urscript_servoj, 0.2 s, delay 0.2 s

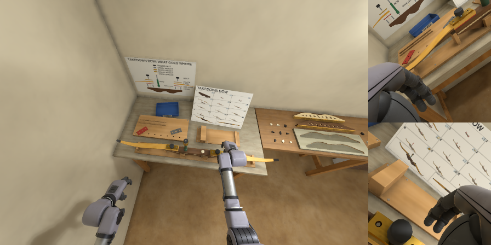R joints 8 -3 81 -9 -52 10, 529 -261 129, 0 0 -100, 99 -13 0, 55, tips 15 12 124, 24 82 125, 5 82 125, -11 40 67, -27 38 60. L joints -32 14 119 11 -49 2, 304 315 147, 0 -1 -100, -100 9 0, 50, tips 14 -14 124, 23 -79 126, 5 -79 125, -11 -40 66, -27 -37 59. Torso joints 719. Base. Head 0 58. Camera 229 0 968, 53 0 -85, 0 -100 0
servoj([0.1338, -0.0554, 1.4137, -0.1610, -0.9111, 0.1708]) # right
rq_move(108) # right
set_thumb([0.015, 0.012, 0.124]) # right
set_index([0.024, 0.082, 0.125]) # right
set_middle([0.005, 0.082, 0.125]) # right
set_ring([-0.011, 0.040, 0.067]) # right
set_little([-0.027, 0.038, 0.060]) # right
servoj([-0.5593, 0.2527, 2.0717, 0.1978, -0.8519, 0.0352]) # left
rq_move(122) # left
set_thumb([0.014, -0.014, 0.124]) # left
set_index([0.023, -0.079, 0.126]) # left
set_middle([0.005, -0.079, 0.125]) # left
set_ring([-0.011, -0.040, 0.066]) # left
set_little([-0.027, -0.037, 0.059]) # left
set_torso([0.719])
set_base([0.000, 0.000, 0.0000])
set_head([0.0003, 1.0110])

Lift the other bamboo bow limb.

servoj([0.1452, -0.0502, 1.2891, -0.1726, -0.7970, 0.1955]) # right
rq_move(109) # right
rq_move(121) # left
set_thumb([0.015, -0.014, 0.124]) # left
set_index([0.024, -0.079, 0.126]) # left
set_ring([-0.012, -0.040, 0.065]) # left
set_little([-0.027, -0.038, 0.059]) # left
